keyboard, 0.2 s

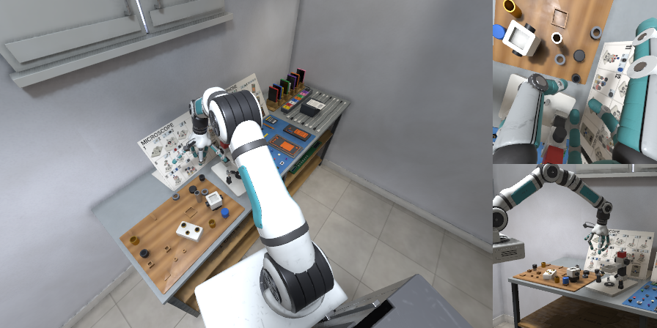R -217 715 659, -14 98 -15, -22 11 97, 49, tips 0 -33 147, 113 -37 129, 19 26 147, -19 26 147, -113 -36 129. Base. Camera 904, 0 75 66, 100 0 0

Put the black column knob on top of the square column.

> a14 f16 s16 q8 l1
